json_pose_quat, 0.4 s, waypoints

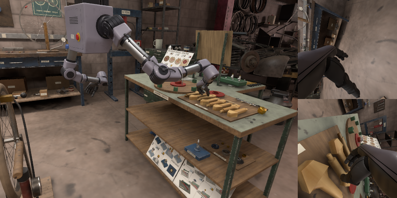R 585 -487 857, 56 -9 -82, 16 99 0, 34, tips 15 23 124, 23 72 125, 5 71 126, -11 40 66, -27 37 60. L 188 446 668, -52 1 -85, -22 -97 12, 96, tips 15 12 123, 26 -105 124, 5 -106 125, -16 -106 122, -40 -102 103. Base. Camera -521 -1138 1232, 63 70 -33, 75 -66 4
{"right": {"position": [0.585, -0.487, 0.857], "rotation": [0.299, 0.079, 0.951, -0.023], "gripper": 0.034, "thumb": [0.015, 0.023, 0.124], "index": [0.023, 0.072, 0.125], "middle": [0.005, 0.071, 0.126], "ring": [-0.011, 0.040, 0.066], "little": [-0.027, 0.037, 0.060]}, "left": {"position": [0.188, 0.446, 0.668], "rotation": [0.030, 0.954, -0.124, -0.271], "gripper": 0.096, "thumb": [0.015, 0.012, 0.123], "index": [0.026, -0.105, 0.124], "middle": [0.005, -0.106, 0.125], "ring": [-0.016, -0.106, 0.122], "little": [-0.040, -0.102, 0.103]}, "base": [0.000, 0.000, 0.000]}

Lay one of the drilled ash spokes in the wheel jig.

{"right": {"position": [0.611, -0.490, 0.856], "rotation": [0.235, 0.080, 0.969, -0.020], "thumb": [0.015, 0.022, 0.124], "index": [0.023, 0.071, 0.125], "middle": [0.005, 0.071, 0.125], "ring": [-0.011, 0.041, 0.066], "little": [-0.027, 0.038, 0.060]}, "left": {"position": [0.188, 0.445, 0.667]}}
